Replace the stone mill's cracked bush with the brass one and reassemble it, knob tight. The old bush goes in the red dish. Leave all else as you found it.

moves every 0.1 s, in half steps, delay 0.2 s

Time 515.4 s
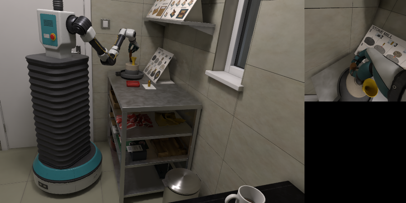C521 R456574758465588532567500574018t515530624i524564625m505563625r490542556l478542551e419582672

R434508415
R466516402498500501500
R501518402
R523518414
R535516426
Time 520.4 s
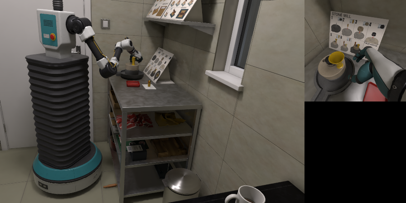C521 R469589722484583553595499531054t515512625i524581626m507581626r490540566l479539559e427592625

R488494516500514500500
hold
hold
hold
R498498501
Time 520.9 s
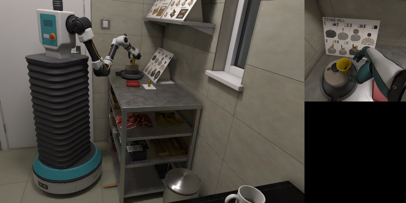C521 R466585728492582557599500513054t515512625i524581626m507581626r490540566l479539559e414597643

R497500503t500506500i500495500m500494500
R496516516
R495532526t500505500i500495500m500494500
R493546535t500505500i500495500
R494546537t501505499i500497499m500497499
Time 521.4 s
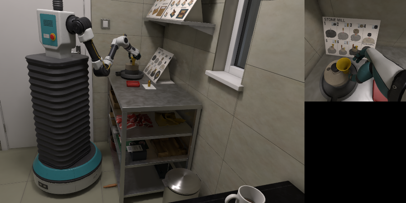C521 R466586729492582556599500514046t515516625i524578626m507576626r490540566l479539559e412597644

R494536537t500502500i500498500m500499500
R495520535502500499500
R494506523
hold
hold
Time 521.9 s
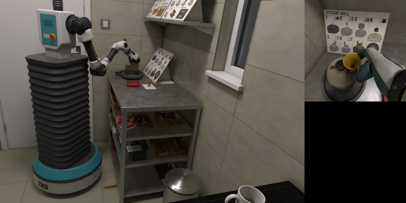C521 R465596738492582557599500514037t515521625i524573625m507573625r490540566l479539559e405598650

hold
hold
Rt500506500i500493500m500493500
Rt500502500i500498500m500498500
Rt501510498i499495499m500495498r500500499l500501499
Rt500505500i500494500m500494500r500500501l500500501
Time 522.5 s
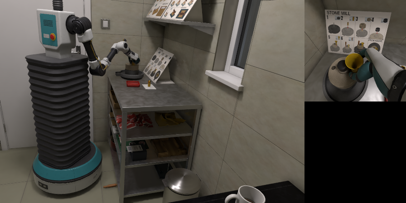C521 R465597739492582557599500514034t515522625i524571626m507571626r490540566l479539559e404598651

Ri500495500m500495500r500500501l500500501
Rt499502500i500496500m500496500
Rt500503499m500498499
Rt501511497i499495499m499495498r500501498l500501498
Rt502518494i499492497m499491496r500500497l501500497
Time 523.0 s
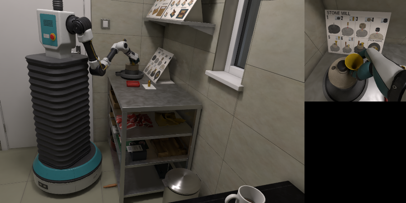C521 R465597739492582557599500514021t515529625i524564625m507565625r490540566l479539560e404598651

Rt502519494i499492497m499490496r500500497l501500497
Rt501519494i499491497m500489496r500500497l501501497
Rr500500497l501500497
Rr500500497l500500498
Rr500500497l500500498
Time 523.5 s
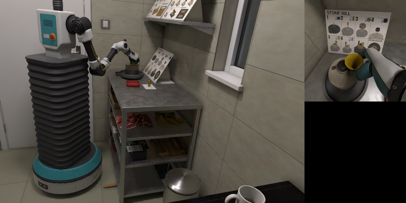C521 R465597739492582557599500514016t515531624i523561625m506563625r490540563l479539556e404598651

hold
Rr500501497l500501498
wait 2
R498478501r499501499l500501499
R498458499
R495446491
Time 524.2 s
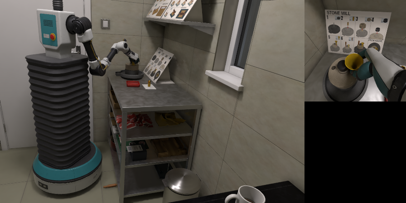C521 R465597739492582557599500514016t515531624i524561625m507563625r490541557l479541552e404598651

R488452481r500502499
R477462457
R467478435
R461508415
R461536409
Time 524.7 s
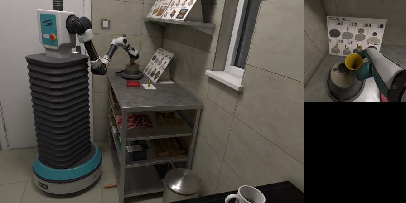C521 R463587735492582557599500514016t515531624i524561625m507563625r490543556l478541551e406598651

R463564415
R465578429
R464594448
R465600466
R470600482
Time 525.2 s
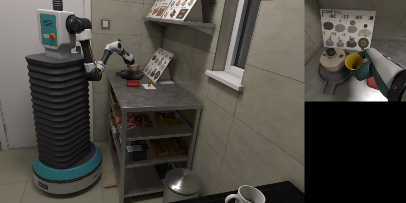C521 R455598714492582557599500514016t515531624i524561625m507563625r490543556l478541551e401602624

R476588490
R486570496
R493550498
R498524501
hold
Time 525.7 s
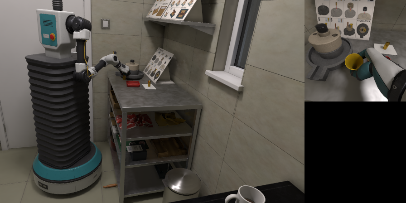C521 R449621708492582557599500514016t515531624i524561625m507563625r490543556l478541551e387602611

R499500502
hold
hold
R499498502t501510497i499496499m499495498
R499496502t500499500i500499500m500499500
Rt500498500i500502500m500502500
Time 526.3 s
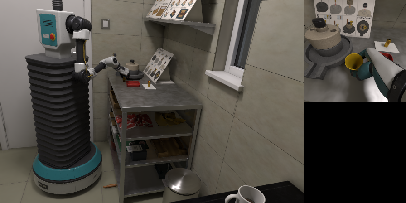C521 R449624708492582557599500514016t515531624i524561625m507563625r490543556l478541551e386602611

R499494498t500496500i500504500m500504500
R500488485t500491500i500512500m500511500r500499502l500499501
R502480472t500482500i500520500m500518500r500500504l500499504
R502466464t500485500r500499504l500499503
R504452462i500509500m500508500l501499505
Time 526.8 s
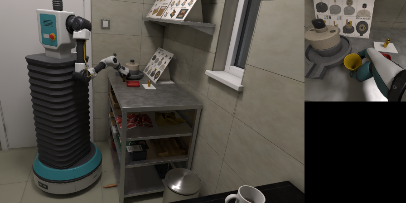C521 R449622706492582557599500514033t515522624i524570625m506572625r490542557l478541552e387602609

R502444464498502501500r500497504
R503440474494506502500r500498504l501499504
R503432503488512501500r500499504l500500502
R506428536484516502500l500500502
R515436566480520504500r500500502l500500501
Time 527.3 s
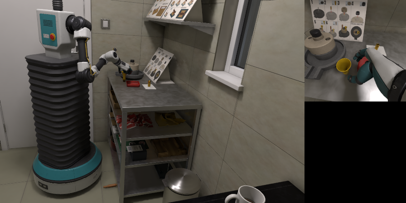C521 R451610697493583555599501511058t515510624i524583625m507583625r490540564l479539558e396598599

R524450585477522507500
R529458596475524507500
R531460599473526506500
R525458601471528506500
R517456597471528506500
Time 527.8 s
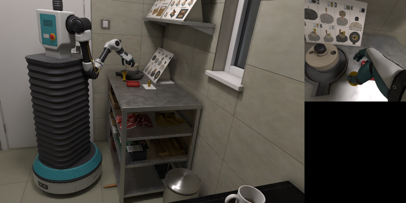C521 R456597715499592540600505492058t515510624i524583625m507583625r490540566l479539560e393602641

R512452592472528504500
R509452589472528504500
R505460584474526505500
R505472576476524505500
R505490561478522504500
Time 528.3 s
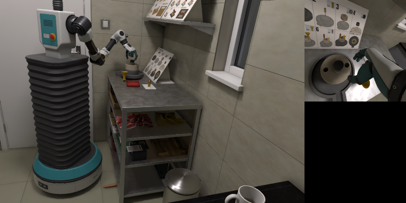C521 R460587738501599516594504466058t515510624i524583625m507583625r490540566l479539560e397584680

R504512543482518503500
R500520523488514501500
R498512509
hold
hold
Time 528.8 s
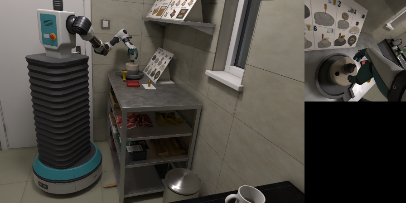C521 R461588749500600500587500451058t515510624i524583625m507583625r490540566l479539560e402566695

hold
hold
R498512499t500513500i500488500m500488500
R499528498
R499536498t500512500i500488500m500488500
R499528498t500503500i500495500m500495500
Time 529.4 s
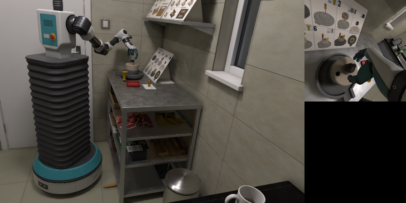C521 R461589749500600500587500451052t515513624i524580625m507580625r490540566l479539560e402566695

R498516499t500502500i500501500m499500500
Rt501514497i499493499m500493498r500500499l500500499
Rt503531490i498484496m499485495r500500497l501500497
Rt505542481i497477492m499479491
Rt504538484i497480493m499481492r500500497l501500497
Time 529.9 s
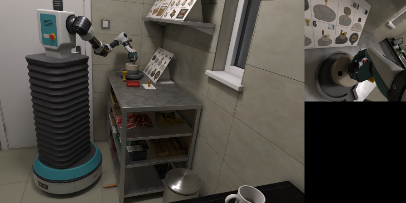C521 R462595749500600500587500451032t515523624i524570625m506570625r490540566l479539560e401568694

Rt504536485i497479493m500481492r500500497
Rt504532488i498481495m501482494r500500497l500500498
R497496497500476500500t503526491i498485496m501486495r500500497l500500498
R498498499501432502500t503521494i498488497m500488496r500500497l500501498
R498498501500398500500t500516496i498491497m500492497r500501497l500501498
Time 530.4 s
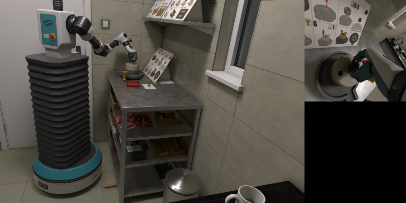C521 R461595749500600500587500451029t515525624i524569625m506569625r490540561l479539555e401568694

R498498501500384500500t496512497i499492498m501494498l500501498
R497498503502382499500t493511497i500493498m501496499l500501498
R496498501502382499500t494515496i500490498m501494498r499501499
R496498499502384499500t499522494i499488497m500490497l500501499
R498498499500384500500t502527492i498487497m500487496r500502499
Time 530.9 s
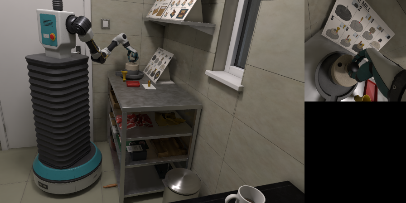C521 R462595749499600500596501528030t516523624i524569625m506569625r490540557l478541552e399582682

R498496499502406499500
R498496499502450499500t503526492
R498496499500484500500t502524493m499488496
Rt501522494i498489497m499490496
Rt501521494i498490497
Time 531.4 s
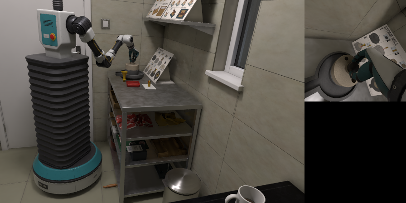C521 R462595749500600500545500589029t515524624i524568625m507568625r490542556l478542551e412586671

R498498499t501519495m500491497
Rt501518496i498491498
R499496502t500509498i499495499m500496499
R502496506t500501500i500499500m500499500
R512496511t500498500i500502500m500502500
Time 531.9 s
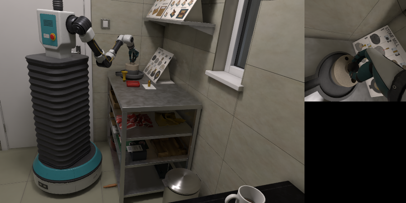C521 R461595749500600500544500590030t515523624i524568625m506568625r490542556l478542551e412586671

R529496513t500498500i500505500m500505500
R536498517t499496499i500510500m500510500r500499502l500499501
R533498522r500497503l501497503
R521498529r500498506l501498505
R510494535t501508500m501502500r500499504l500499503
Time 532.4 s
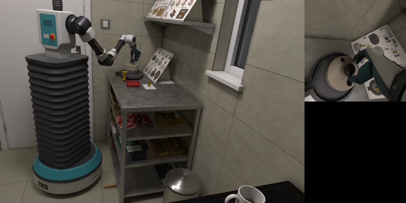C521 R467595752500600499544501590051t514509624i524575625m506575625r490542557l478541552e415583673

R495494535t504509500r500500503l500500502
R481494535t507510501r500500502l500500502
R468496526t510508501r500500502
R459496516t513504501r500500502l500500502
R458498499t513497501r500500502
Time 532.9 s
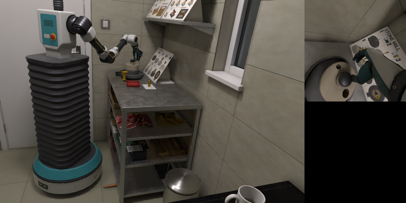C521 R469595759500600500544500590044t507519623i524578625m507579625r490540563l478539557e416579678

R465500485t509491501l501500502
R476500474t504489501r500500501
R486500466t499490501
R499498467t497492501
R510498470t494493500
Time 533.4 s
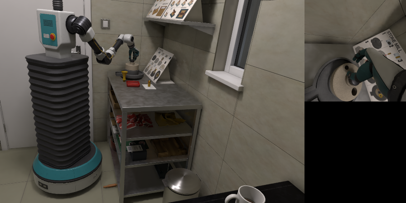C521 R461595758500600500544500590044t523519624i524578625m507579625r490540565l479539559e411581678

R521496477t493496500
R528496488t492499500
R531496499t491503500
R529496513t492506500
R521496523t494510499
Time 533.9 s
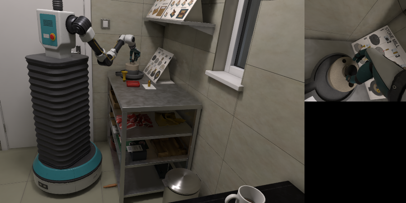C521 R465595752500600500544501590057t519506625i524578625m507579625r490540566l479539559e414584674

R509494531t498511499
R495494535t501511500
R483492534t505510500
R472494527t509508501
R463494515t510503501
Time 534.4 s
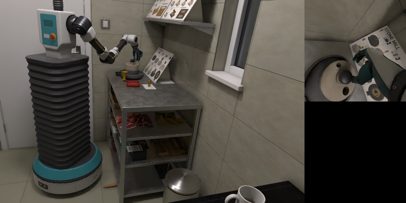C521 R469595758500600499544501590048t506515623i524578625m507579625r490540566l479539559e417579677

R461496501t511498501
R463500486t510493501
R472500475t506489501
R484500467t502487501
R499500467t497487501
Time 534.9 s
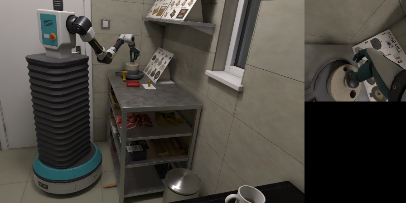C521 R462595759500600500544500590038t520525623i524578625m507579625r490540566l479539559e411580679

R512498469t495490501
R523496477t493493500
R529498485t491497500
R529498500t492502500
R527496513t493505500
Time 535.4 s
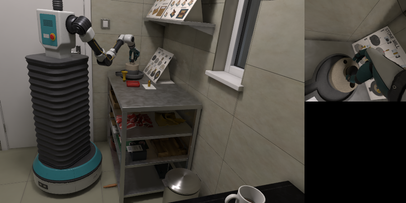C521 R464595752500600500544500590056t520507624i524578625m507579625r490540566l479539559e413584674

R519494522t495508500
R509494531t498510500
R497494534t502511500
R484494532t506512500
R470494525t510510500
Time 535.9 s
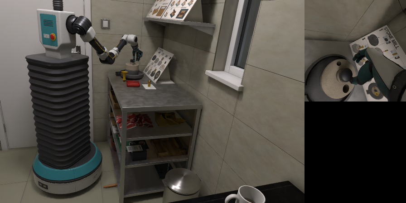C521 R470595756500600499544501590055t506508624i524578625m507579625r490540566l479539559e417580676

R461496515t512506501
R455498504t513498501
R461500486t512492502
R470500475t508487502
R486500466t502487501
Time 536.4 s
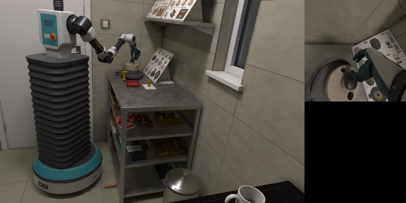C521 R463594761500600500544500590035t517528623i524578625m507579625r490540566l479539559e413579680

R501498466t498489501
R512498469t495492500
R510496470
R497498470t492498500
R488496474t492501500
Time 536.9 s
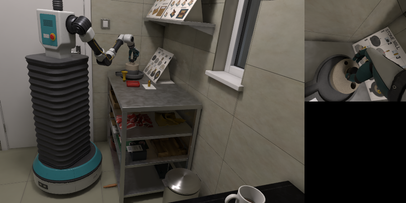C521 R462595753500600500544500590053t523510624i524578625m507579625r490540566l479539559e412583675

R488496487t496504500
Rt499505500
hold
hold
hold
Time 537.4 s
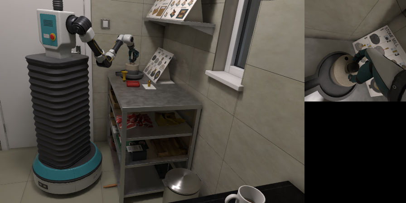C521 R461595749500600500544500590049t515514624i524578625m507579625r490540566l479539559e412586671

hold
R501496504
R505496509
R518496512
R530496510
R534496515
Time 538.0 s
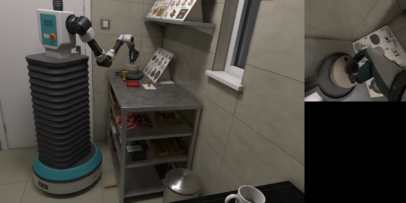C521 R462595750500600500544500590048t515515624i524578625m507579625r490540566l479539559e412585672

R527496523t499506500
R515496531t500509500
R502496535t502511500
R487496535t505511500
R473496531t508509500
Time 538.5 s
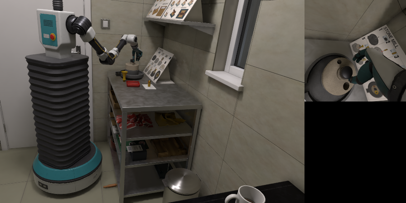C521 R469595754500600499544501590054t511509624i524578625m507579625r490540566l479539559e417580676

R464496521t511505500
R459498508t512499500
R462500490t510493501
R467502478t506490501
R481500470t501488501
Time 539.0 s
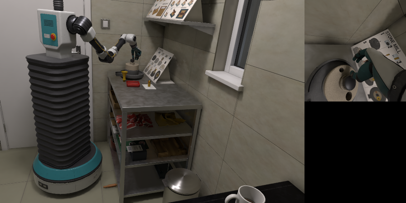C521 R465594761500600500544500590036t516527623i524578625m507579625r490540566l479539559e413579680

R493500467t497490501
R506498469t495492501
R515498473t493494501
R526496480t491496500
R531498491t490501500
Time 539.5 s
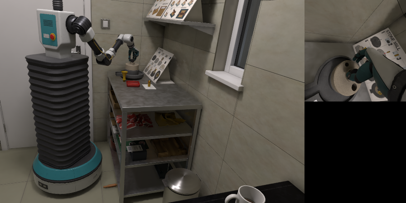C521 R461594755500600500544500590049t524514624i524578625m507579625r490540566l479539559e411583676

R530496504t490505499
R526496518t493509500
R514494527t497510500
R501496531t501508500
R486496531t504506500
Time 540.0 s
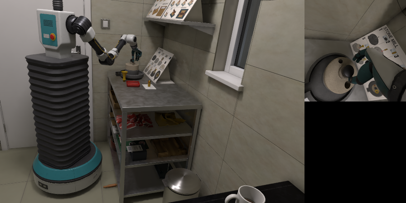C521 R469595753500600499544501590054t510509624i524578625m507579625r490540566l479539559e417581675

R476496526t506504500
R468496518t509501501
R460500507t510497501
R462502490t510491501
R469502478t506488501
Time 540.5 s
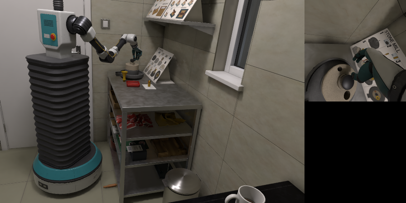C521 R467594760500600500544500590038t509525623i524578625m507579625r490540566l479539559e415578680

R482500468t501489501
R494498466t497491501
R506498469t496497500
R511498472t495500500
R502498472t494503500
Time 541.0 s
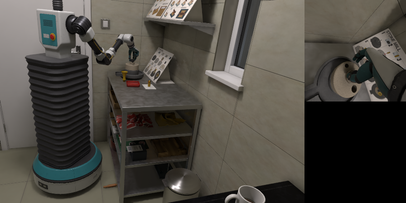C521 R461594756500600500544500590051t521512625i524578625m507579625r490540566l479539559e411583677

R490498472t495505500
R488496479t497504500
Rt500503500
hold
Rt501501500
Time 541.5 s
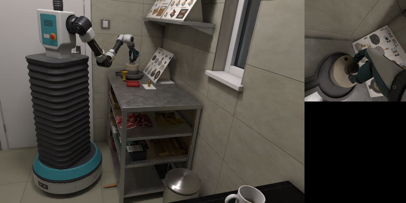C521 R462595749500600500544500590049t514514625i524578625m507579625r490540566l479539559e412586672

hold
Rt501511500i500489500m500489500
R496496499500498500500t501511498i499495499m500495499l500500499
R496496499500494500500t500503500i500497500m500497500l500500501
R498496499500492500500t500504499i500498500m500498500
R498496501500478500500t502521494i499488498m499489497r500501498l500500499
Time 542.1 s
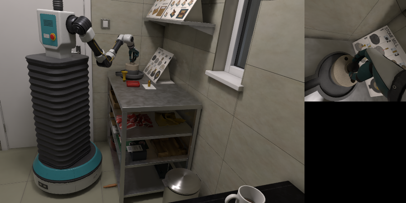C521 R462594749500600500544500590034t515523624i524571625m507572625r490540566l479539559e412586672

R498498501500456500500t504537486i498481495m499481493r500500497l500500497
R498496499502438499500t505542481i497479493m499479491l501500497
R498496499502432499500t504541482m499481492r500500497l501501497
R498494501502446499500t504539483r500500497
R498488501500472500500t503535486i499482495m500483494l500500498
